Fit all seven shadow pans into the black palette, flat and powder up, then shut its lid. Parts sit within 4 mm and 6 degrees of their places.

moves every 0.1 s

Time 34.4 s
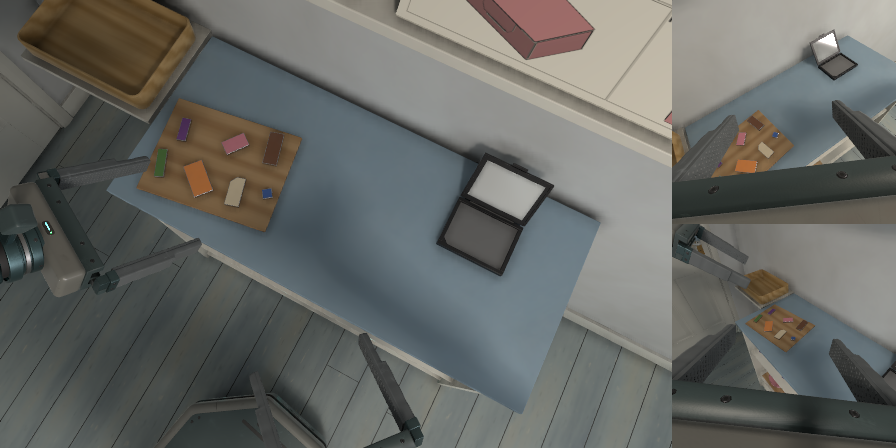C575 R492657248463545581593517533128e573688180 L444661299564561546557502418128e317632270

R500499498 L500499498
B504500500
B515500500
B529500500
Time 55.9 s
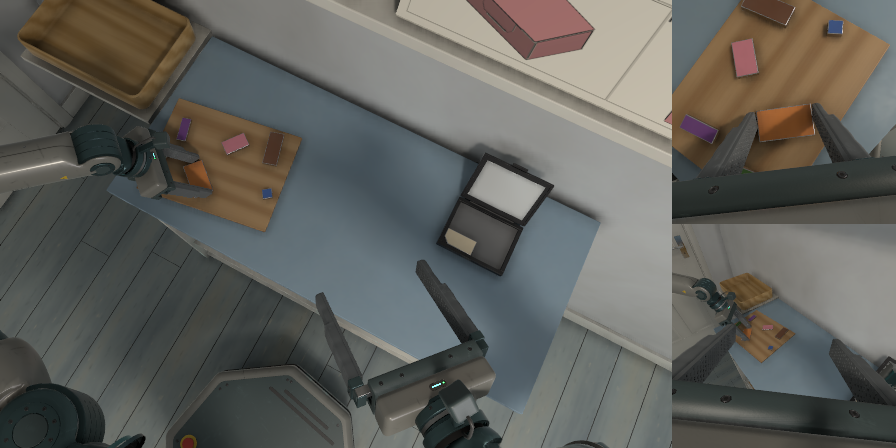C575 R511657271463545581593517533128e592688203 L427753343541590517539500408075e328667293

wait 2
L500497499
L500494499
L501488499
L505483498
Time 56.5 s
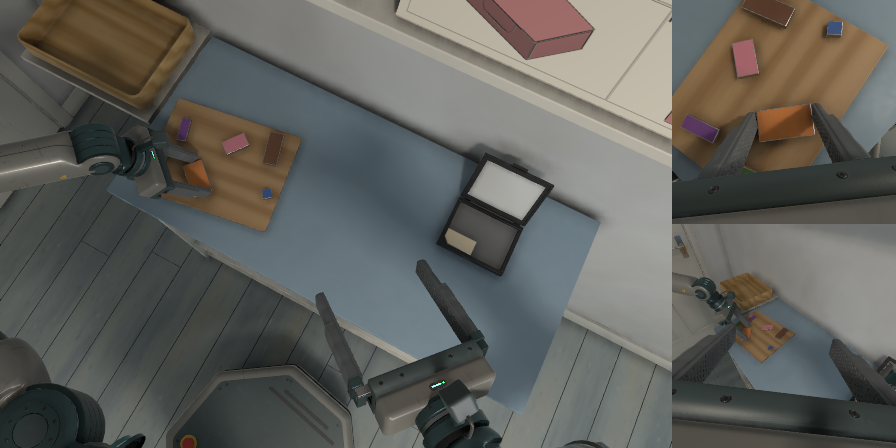C575 R511657272463545581593517533128e592688203 L427752343541590517539499408075e328667293

L518481496500498500500
L533483494500496500500
L550488492500494500500
L561491491501492500500e542506543
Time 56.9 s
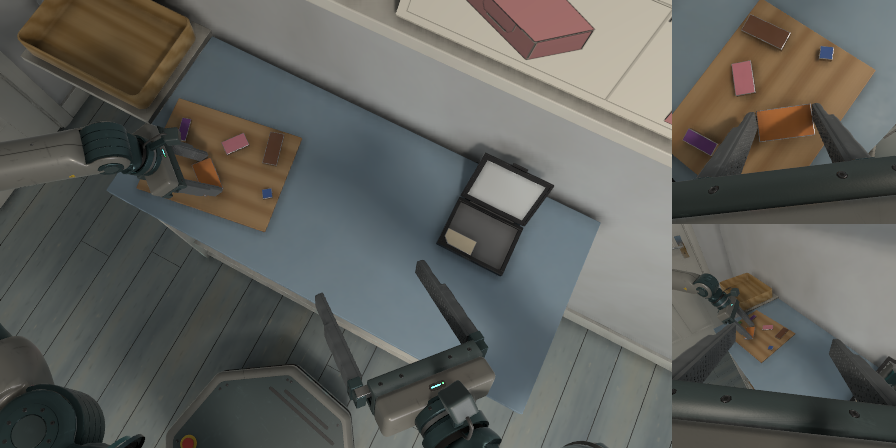C575 R511656271463545581593517533128e592688203 L436747342540590518542499409075e332668298

L567494490501490500500e552505547
L569494489501490500500e560503548
L569496489500490500500
L570496488500490500500
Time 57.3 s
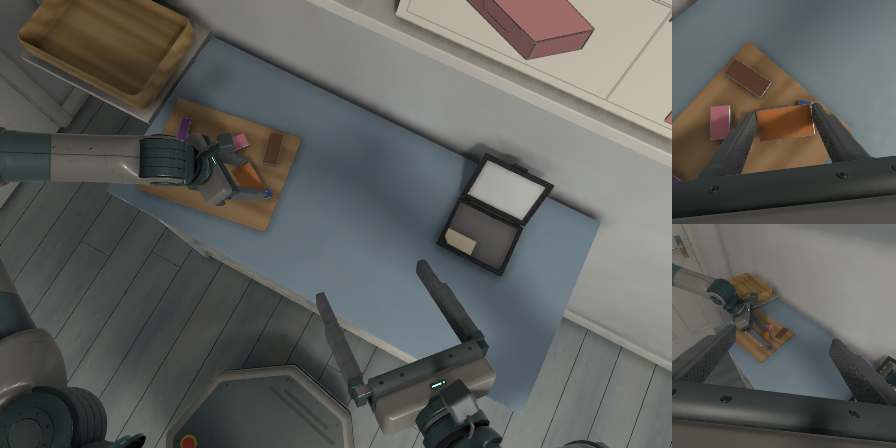C575 R511657272463545581593517533128e592688203 L459745339537590523552500415075e351669313

L570497489500489499500
L570497489501489499500
L569498489501489499500e579505530
L569498488500490500500
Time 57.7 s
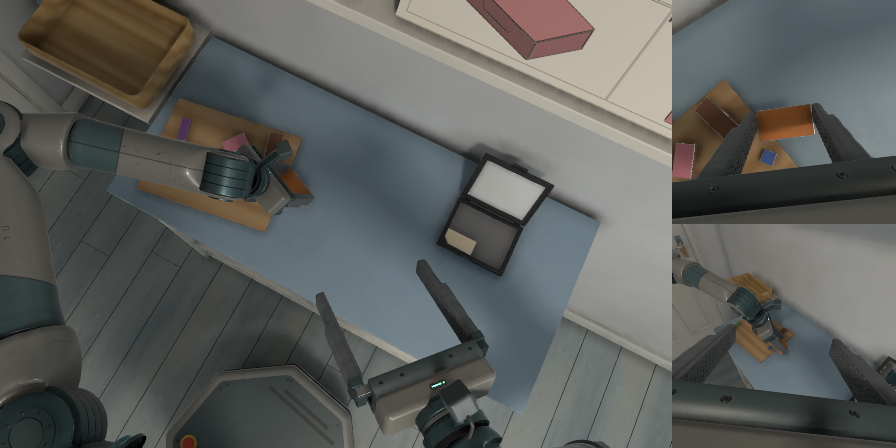C575 R511657272463545581593517533128e592688204 L482745335534590527563500422075e376672326

L569498488500490500500
L569498488500490500500
L569499488501489500500
L569498489501489500500e582505503
